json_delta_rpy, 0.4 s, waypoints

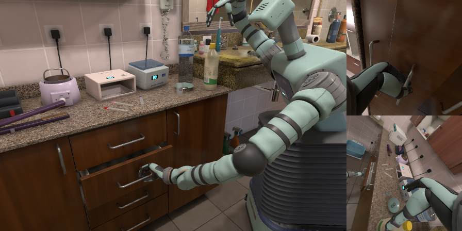R 457 -128 646, 0 0 -100, 100 0 0, 81, tips 13 -10 103, 18 89 104, 3 90 105. L 757 180 57, 72 -3 -69, -60 48 -64, 6, tips 13 -29 104, 18 -43 106, 4 -51 105. Camera 560 899 673, 9 -91 -41, -100 -10 -1

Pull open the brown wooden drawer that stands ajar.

{"right": {"position": {"x": -0.3, "y": 0.9, "z": 0.0}, "rotation": {"roll": 0.0, "pitch": -0.1, "yaw": 0.0}}, "left": {"position": {"x": -12.6, "y": 15.1, "z": 0.1}, "grip": 0.00, "thumb": {"thumb_x": 0.1, "thumb_y": -5.1, "thumb_z": 0.0}, "index": {"index_x": -0.2, "index_y": 1.0, "index_z": -0.2}, "middle": {"middle_x": 0.0, "middle_y": 0.2, "middle_z": -0.4}}}
